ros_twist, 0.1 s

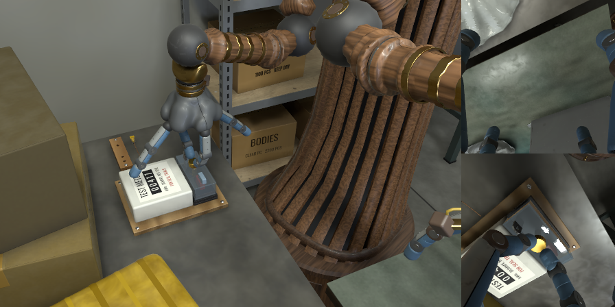R 601 -67 95, 0 0 -100, 23 97 0, 13, tips 0 -17 179, 146 0 158, 1 16 178, -146 0 158. L 645 574 265, 0 0 -100, 0 -100 0, 195, tips 0 110 179, 110 0 179, 0 -110 179, -110 0 179. Camera 1132 573 793, -55 -54 -64, -71 71 1

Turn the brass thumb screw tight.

right_twist: {linear: {x: 0.007, y: 0.006, z: -0.004}, angular: {x: 0.00, y: 0.00, z: -2.00}}
right_gripper: {position: 0.015}
right_thumb: {thumb_x: 0.000, thumb_y: 0.000, thumb_z: 0.000}
right_index: {index_x: 0.000, index_y: 0.000, index_z: 0.000}
right_middle: {middle_x: 0.000, middle_y: 0.000, middle_z: 0.000}
right_ring: {ring_x: 0.000, ring_y: 0.000, ring_z: 0.000}
left_twist: {linear: {x: 0.000, y: 0.000, z: 0.000}, angular: {x: 0.00, y: 0.00, z: 0.00}}
left_gripper: {position: 0.195}
left_thumb: {thumb_x: 0.000, thumb_y: 0.000, thumb_z: 0.000}
left_index: {index_x: 0.000, index_y: 0.000, index_z: 0.000}
left_middle: {middle_x: 0.000, middle_y: 0.000, middle_z: 0.000}
left_ring: {ring_x: 0.000, ring_y: 0.000, ring_z: 0.000}
